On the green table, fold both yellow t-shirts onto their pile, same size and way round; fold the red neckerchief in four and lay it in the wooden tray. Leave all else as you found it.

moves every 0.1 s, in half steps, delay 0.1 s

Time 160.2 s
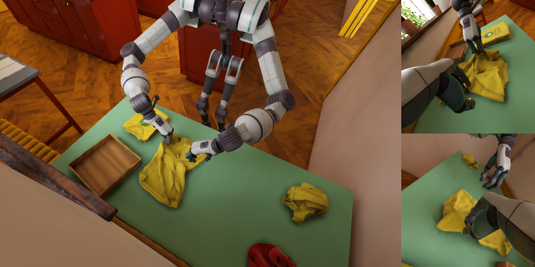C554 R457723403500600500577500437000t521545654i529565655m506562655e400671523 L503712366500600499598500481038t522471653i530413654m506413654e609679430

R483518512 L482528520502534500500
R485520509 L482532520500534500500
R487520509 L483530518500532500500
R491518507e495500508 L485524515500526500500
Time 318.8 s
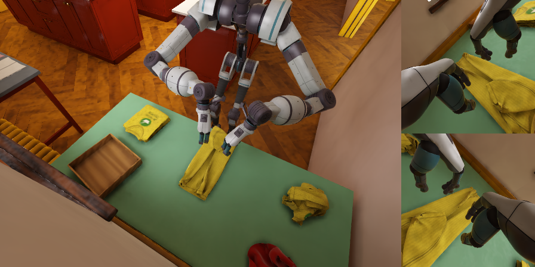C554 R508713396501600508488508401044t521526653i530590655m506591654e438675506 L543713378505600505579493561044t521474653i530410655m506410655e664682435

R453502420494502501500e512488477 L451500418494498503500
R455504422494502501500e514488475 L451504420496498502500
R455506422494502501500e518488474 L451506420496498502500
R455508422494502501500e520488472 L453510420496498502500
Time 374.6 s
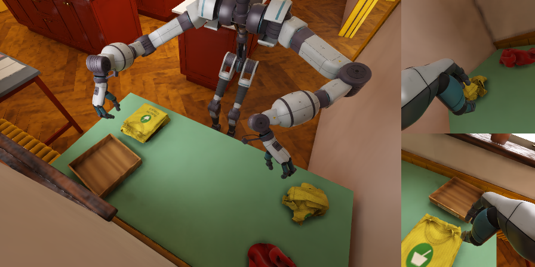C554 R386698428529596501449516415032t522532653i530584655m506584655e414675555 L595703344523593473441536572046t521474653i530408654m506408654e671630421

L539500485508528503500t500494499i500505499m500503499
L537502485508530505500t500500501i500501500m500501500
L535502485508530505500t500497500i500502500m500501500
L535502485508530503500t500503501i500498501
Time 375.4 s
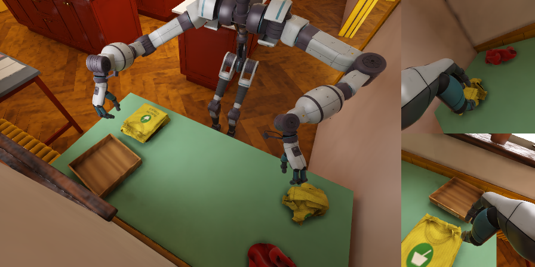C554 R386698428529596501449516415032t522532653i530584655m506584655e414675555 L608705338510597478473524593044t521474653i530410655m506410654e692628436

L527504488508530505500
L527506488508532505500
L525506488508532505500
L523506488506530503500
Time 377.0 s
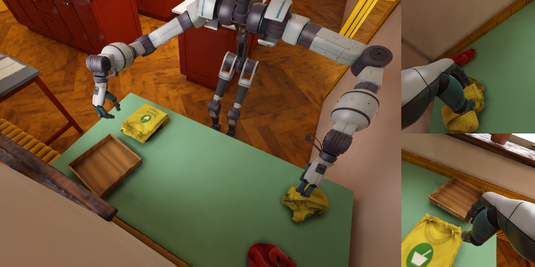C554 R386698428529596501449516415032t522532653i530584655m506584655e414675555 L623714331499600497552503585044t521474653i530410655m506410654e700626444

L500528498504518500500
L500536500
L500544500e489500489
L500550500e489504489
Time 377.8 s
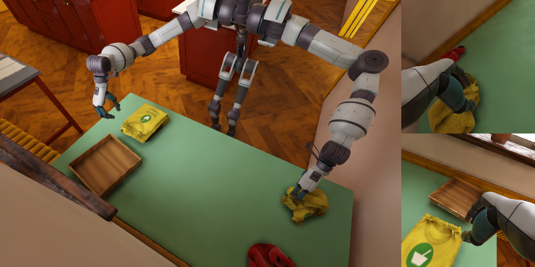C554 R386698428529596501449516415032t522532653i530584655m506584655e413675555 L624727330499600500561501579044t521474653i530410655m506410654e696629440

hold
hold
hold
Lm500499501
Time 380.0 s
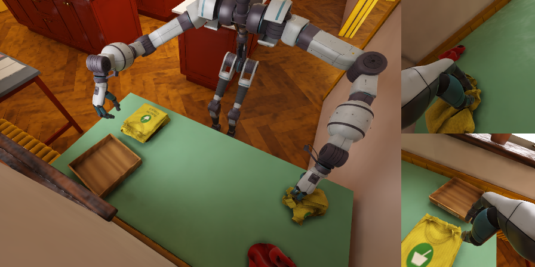C554 R386698428529596501449516415032t522532653i530584655m506584655e414675555 L622729329499600500561501579010t522460654i530429655m506429655e694629438

Lt500494499i500507499m500507499
Lt500494499i500506499m500507499
Lt500497500i500506500m500506500
Lt500495499i500503499m500503499
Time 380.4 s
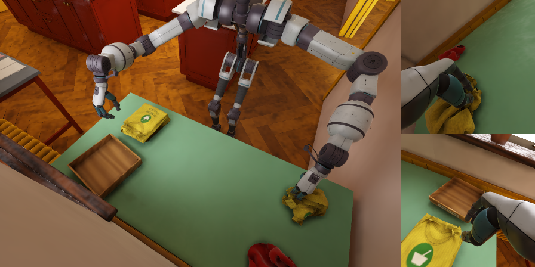C554 R386698428529596501449516415032t522532653i530584655m506584655e414675555 L622729329499600500561501579003t522458654i530434655m506435656e694629438

Lt501486496i499509497m501505497
Lt502478493i499513495m501507496
Lt502477492i499515494m501509495
Lm500509496
hold
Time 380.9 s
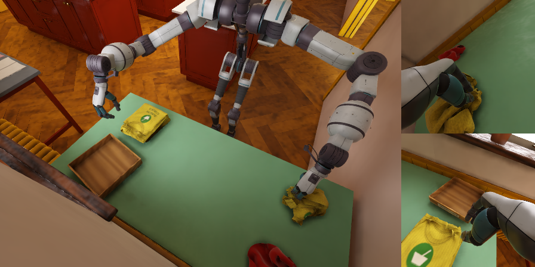C554 R386698428529596501449516415032t522532653i530584655m506584655e414675555 L622729329499600500561501579001t521457654i530436655m506436655e694629438

hold
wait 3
R508494499498498502500t500497500i500503500m500503500 L502482500
R516486501497496506500t500493500i500507500m500507500 L502462502496498502500
R526476502493492511500t500490500i500510500m500510500 L502434502494496505500
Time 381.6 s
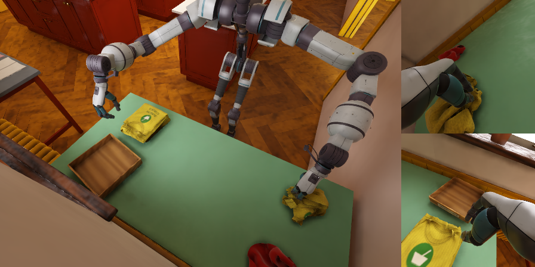C554 R387698428528596501450515415035t522530653i530586655m506586655e413675556 L623727329499600499561501579001t521457654i530436655m505436655e695629439

R535470505489490513500t500491500i500508500m500508500 L503420506492496505500
R541468506487488515500t500495500 L500408504492498505500
R543468506487488515500 L501412506493498507500
R547470504487486513500 L500412504491498509500
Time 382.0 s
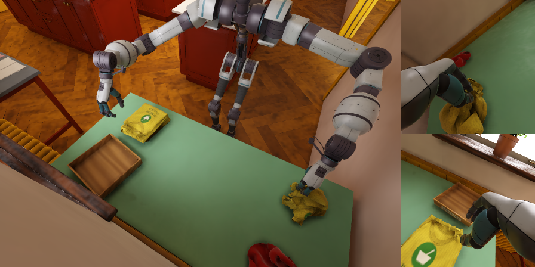C554 R394692429519598495455504411054t521521653i530595655m506595655e413676562 L623711329496600494559507581001t521457654i530436655m505436655e701626445

R547468504483484514500 L499414506489500509500
R551466506481484514500 L497416510487502509500
R553466507479482514500 L493414513485504511500
R555464509479482514500 L491414513485504511500
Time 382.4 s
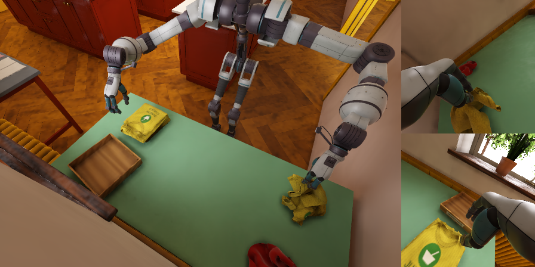C554 R403685429510598485465489407054t521521653i530595655m506595655e413678568 L622694330490598486558517579001t521457654i530436655m505436655e707624452

R557464509479482514500 L487418515485504511500
R559466509479482514500 L483420516487504511500
R557470509479484514500 L483420518487504513500
R555468509477484516500 L481418516485504513500
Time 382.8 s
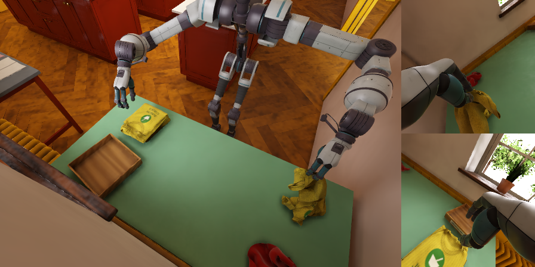C554 R414678430502596472479473406054t521521653i530595655m506595655e413679576 L619678333482595476558530576001t521457654i530436655m505436656e711623458

R557470507479482514500 L481420518485504511500
R553470507481484510500 L477422518487506511500
R549472506482486506500 L477420516487506511500
R547474506482486504500 L473422516489506511500
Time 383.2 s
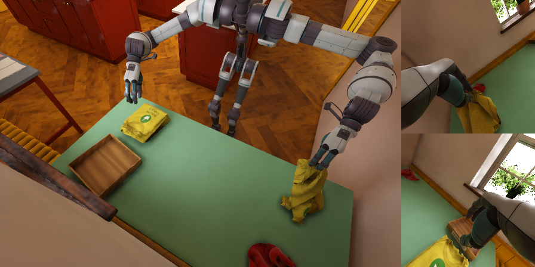C554 R424672431497591458492458410054t521521653i530595655m506595655e414681581 L615661336473591468558542570001t521457654i530436655m505436656e714623462

R547474504484488499500 L472420519489506511500
R543474506484488499500 L468418521489506511500
R545474506486488497500 L466416521489506511500
R543476506486488499500 L460416524489506511500
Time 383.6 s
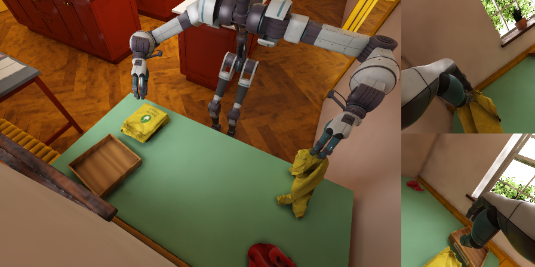C554 R434666432500585448500448415054t521521653i530595655m506595655e415682584 L608645339466586462557551564001t521457654i530436655m505436656e715622464

R543476506486488497500e503504514 L458418524489506511500
R541476504484488499500e503504514 L456422526489506511500
R541474504484488499500 L454424526489508511500
R542478502484488497500 L452430528489508511500
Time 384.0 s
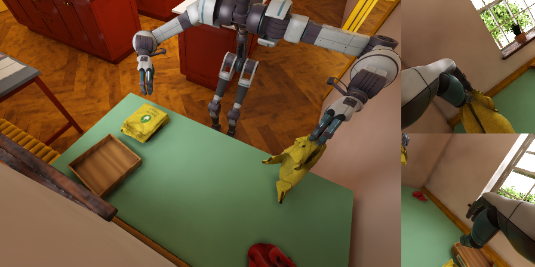C554 R442661432505580440506440421054t521521653i530595655m506595655e416683586 L600628344458580457555560558001t522457654i530435655m505436656e714621463

R540480500486488497500 L450436526489506511500
R540480499486488499500 L450442526489506511500
R538478497486490499500 L446446529489506511500
R538482497486490497500 L446452529491506511500
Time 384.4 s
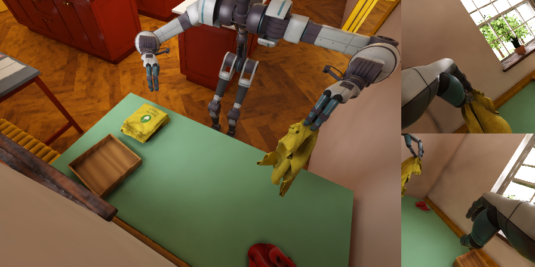C554 R451656432511573433511432428054t521521653i530595655m506595655e418686586 L589615349451573453553568550001t522457654i530435655m505436656e713621461

R536482495488490497500 L442456529493508509500
R536482495490490497500 L438460528495508507500t502478493
R536480493492490497500 L432460528495508507500e479490468
R535482491492490497500e499500492 L428464526493506509500e477484470
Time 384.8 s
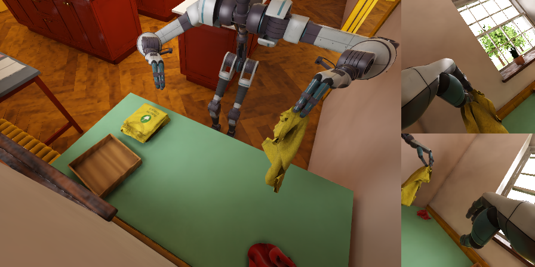C554 R458652431517567428515426434054t521521653i530595655m506595655e419688584 L577606355444568452552573545001t522457654i530435655m505436656e710620456

R535482491492490497500e504508480 L424466527493506509500
R535486491492490497500 L418468529493506509500
R535484491490490497500 L412468532495508508500
R531484489490490497500 L414474530495506508500e464486457
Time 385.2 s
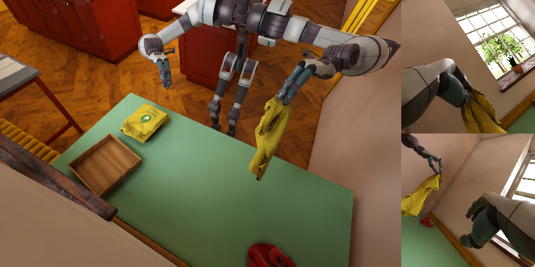C554 R466648429523563426517422440054t521521653i530595655m506595655e420689580 L562599360439563452549578539001t522457654i530435655m505436656e704617448

R531486489492492499500 L414480530495506507500e460484457
R525486490494492499500 L428484526493506507500
R519490492494494499500 L447488519
R510498495 L473498508
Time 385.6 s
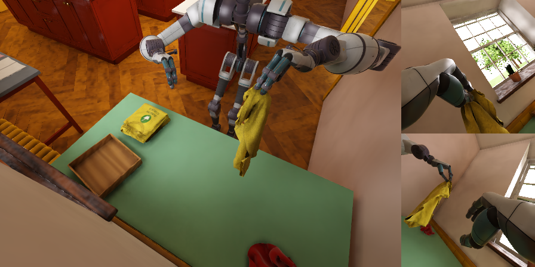C554 R472645427528559424520419445054t521521653i530595655m506595655e420690576 L546595366434558452547581534001t522457654i530435655m505436656e697615441

hold
R502498502
L502498502
hold
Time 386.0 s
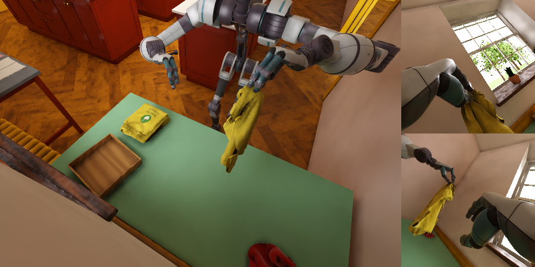C554 R473645426528557423520418446054t521521653i530595655m506595655e420690576 L544595366434558452547581534001t522457654i530435655m505436656e696615440

hold
hold
hold
hold
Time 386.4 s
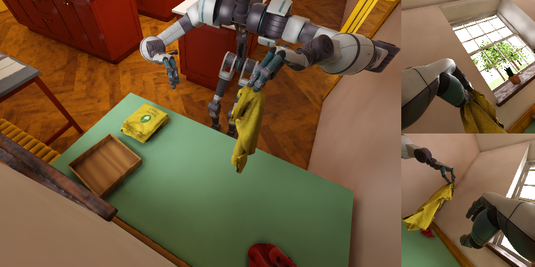C554 R473645426528557423520418446054t521521653i530595655m506595655e420690576 L544595366434558452547581534001t522457654i530435655m505436656e696615440

hold
hold
hold
hold
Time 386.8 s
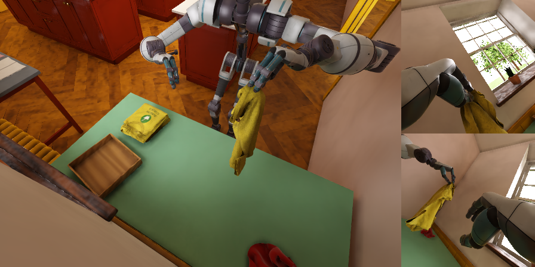C554 R473645426528557423520418446054t521521653i530595655m506595655e420690576 L544595367434558452547581534001t522457654i530435655m505436656e696615440

hold
hold
hold
hold
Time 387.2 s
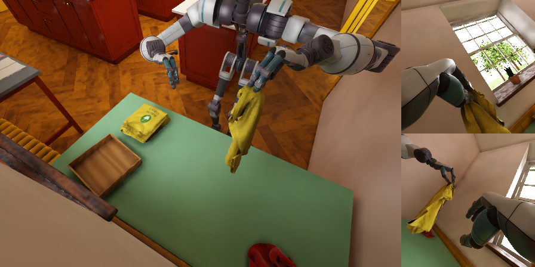C554 R473645426528557423520418446054t521521653i530595655m506595655e420690576 L544595367434558452547581534001t522457654i530435655m505436656e696615440

hold
hold
hold
hold
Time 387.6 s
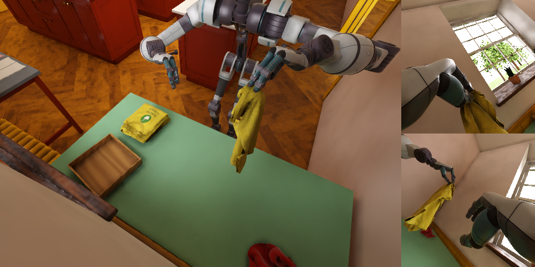C554 R473645426528557423520418446054t521521653i530595655m506595655e420690576 L544595367434558452547581534001t522457654i530435655m505436656e696615440

hold
hold
hold
hold
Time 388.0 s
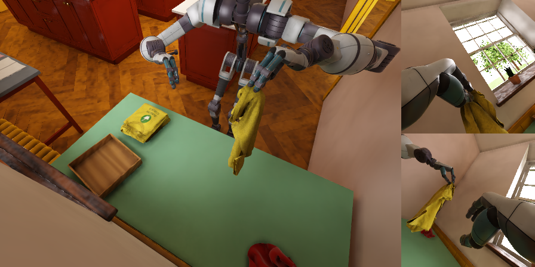C554 R473645426528557423520418446054t521521653i530595655m506595655e420690576 L544595367434558452547581534001t522457654i530435655m505436656e696615440

hold
hold
hold
hold
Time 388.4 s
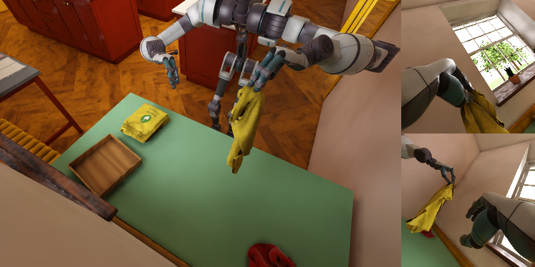C554 R473645426528557423520418446054t521521653i530595655m506595655e420690576 L544595367434558452547581534001t522457654i530435655m505436656e696615440

hold
hold
hold
hold
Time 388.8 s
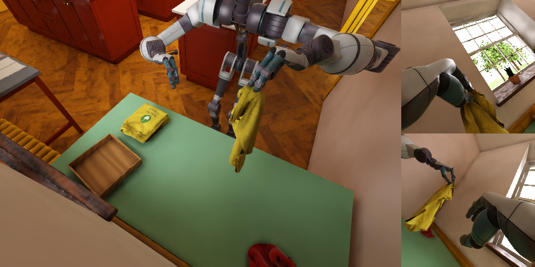C554 R473645426528557423520418446054t521521653i530595655m506595655e420690576 L544595367434558452547581534001t522457654i530435655m505436656e696615440

hold
hold
hold
hold
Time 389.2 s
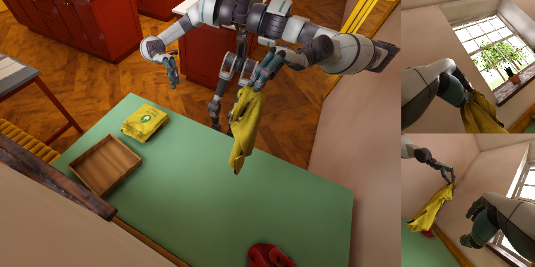C554 R473645426528557423520418446054t521521653i530595655m506595655e420690576 L544595367434558452547581534001t522457654i530435655m505436656e696615440

hold
hold
hold
hold
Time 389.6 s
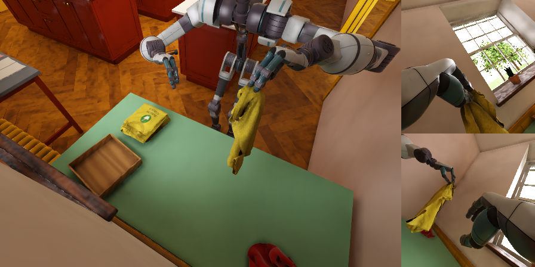C554 R473645426528557423520418446054t521521653i530595655m506595655e420690576 L544595367434558452547581534001t522457654i530435655m505436656e696615440

hold
hold
hold
hold
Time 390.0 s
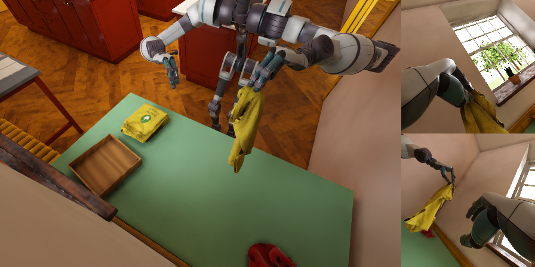C554 R473645426528557423520418446054t521521653i530595655m506595655e420690576 L544595367434558452547581534001t522457654i530435655m505436656e696615440

hold
hold
hold
hold
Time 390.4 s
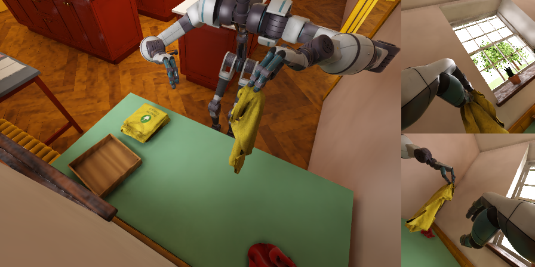C554 R473645426528557423520418446054t521521653i530595655m506595655e420690576 L544595367434558452547581534001t522457654i530435655m505436656e696615440

hold
hold
hold
hold
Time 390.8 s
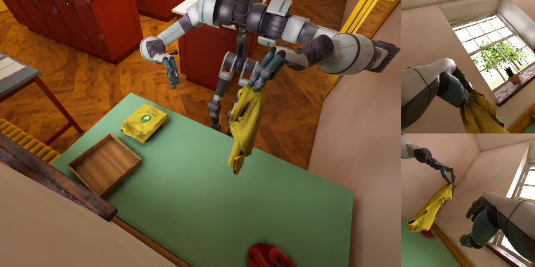C554 R473645426528557423520418446054t521521653i530595655m506595655e420690576 L544595367434558452547581534001t522457654i530435655m505436656e696615440

hold
hold
hold
hold
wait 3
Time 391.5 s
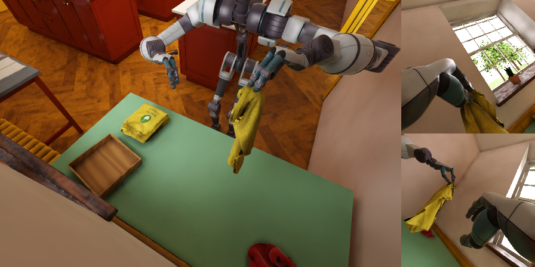C554 R473645426528557423520418446054t521521653i530595655m506595655e420690576 L544595367434558452547581534001t522457654i530435655m505436656e696615440

hold
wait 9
R502498496504498496500t500504500i500497500m500497500 L498502500500506500500
R505496492507498491500t500508500i500494500m500494500 L498504502500510500500
R509494483513498487500t500511500i500491500m500491500 L500506500500516500500
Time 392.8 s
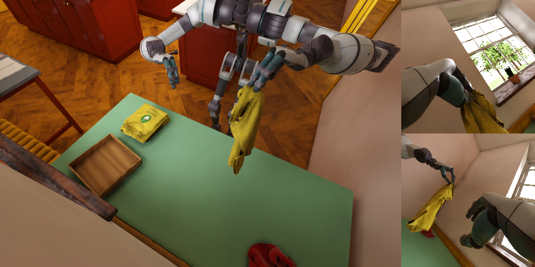C554 R473645426530558424519419445051t521523653i530594655m506594655e420690574 L543595367433558454548581533001t522457654i530435655m505436656e696615440

R512494481517496484500t500505500i500494500m500494500 L500506500500520500500
R512492481515496485500t500503500i500494500m500494500 L500506500500520502500
R509494487511498487500t500499500i500499500m500499500 L500504500500516502500
R507496489509498489500t500504499i500496499m500498499 L500504502500512500500
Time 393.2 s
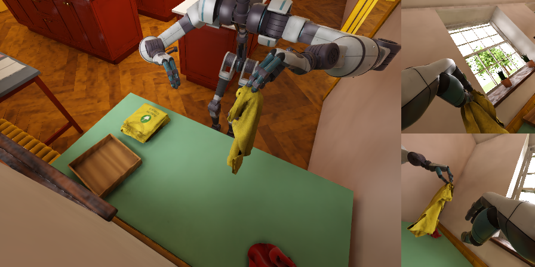C554 R475644423538562431512423438035t522530653i530585655m506585655e421690568 L543596367427558463551582527001t522457654i530435655m505436656e697612441

R505496492509498491500t500501500i500498500m500498500 L500500502500512500500
R507496489511498489500t500499500i500499500m500499500 L498504502500514500500
R507496485511498487500t500505499i500496499m500498499 L498506500500516500500
R509496483513496485500t500501500i500499500m500499500 L498506500500516500500
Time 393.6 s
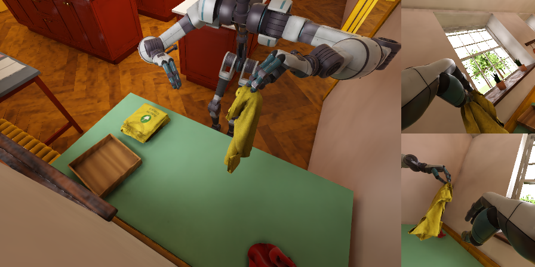C554 R477643421543563436507427432032t522531653i530583655m506584655e421690563 L543597368425558469553582522001t522457654i530435655m505436656e696614440

R510494481515496485500t500503500i500498500m500499500 L498504502500520500500
R512492481517496482500t500507498i500495499m500497499 L498504504500522500500
R514494481518496480500t500500501i500501500m499500500 L496506502500524502500
R514492479518494480500t500498501m500501501 L498506500498524502500
